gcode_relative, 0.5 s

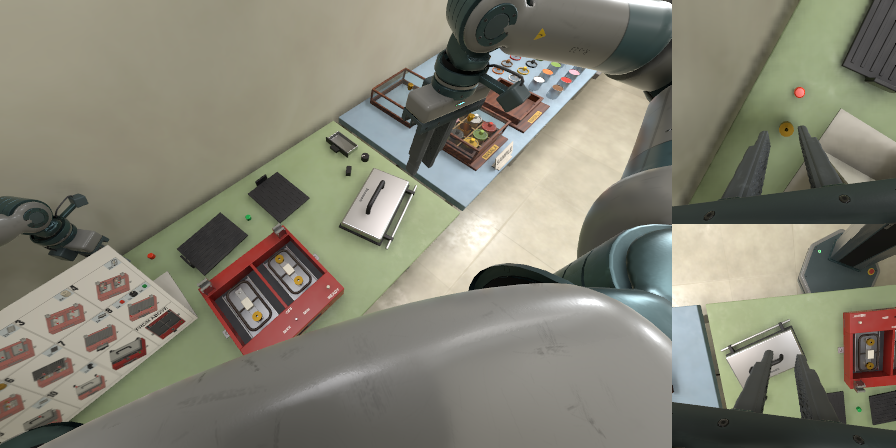R 408 -299 380, 0 0 -100, -19 98 0, 30. L 570 490 79, 0 -1 -100, -44 -90 1, 39. Base. Camera 118 -21 780, 46 -16 -87, -32 -95 0

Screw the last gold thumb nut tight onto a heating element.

T2 G91 G1 X-0.4 Y-0.2 Z-13.6
